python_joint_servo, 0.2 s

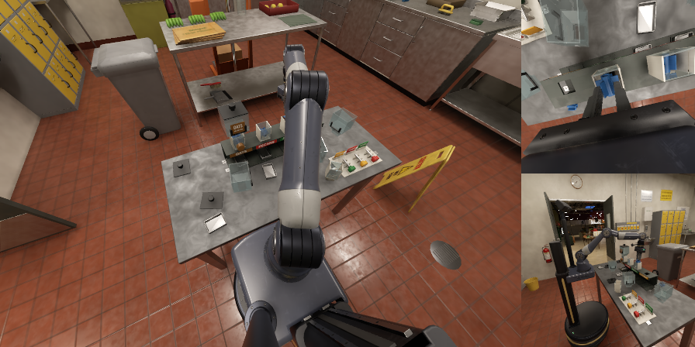R joints 26 58 36 -4 93 -28, 593 -280 234, -14 0 -99, -3 100 0, 24. Torso joints 558. Base. Head -24 56. Camera 7 124 751, 51 -22 -83, -40 -92 0
arm.servo_j([0.460, 1.020, 0.620, -0.064, 1.623, -0.489])
arm.gripper.move(0.024)
torso.move(0.558)
base.move(0.000, 0.000, 0.000)
head.move(-0.411, 0.981)

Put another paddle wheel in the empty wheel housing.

arm.servo_j([0.465, 1.000, 0.665, -0.045, 1.564, -0.492])
arm.gripper.move(0.019)
head.move(-0.410, 0.980)
